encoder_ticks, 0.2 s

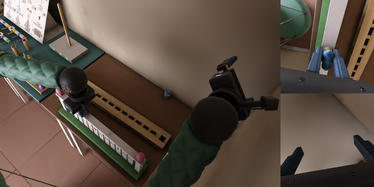R joints 14 10 11 137 14 -80 41, 705 -356 499, 95 -1 -32, -21 -77 -61, 110. L joints 31 36 -63 129 44 -106 164, 475 69 163, 0 1 -100, 100 -2 0, 22. Torso joints 900. Camera 257 -351 919, 47 33 -82, 63 -78 5
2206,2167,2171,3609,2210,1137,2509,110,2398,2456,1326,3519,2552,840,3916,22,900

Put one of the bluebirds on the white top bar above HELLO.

2206,2167,2171,3609,2210,1137,2509,110,2398,2455,1326,3519,2552,839,3916,44,900
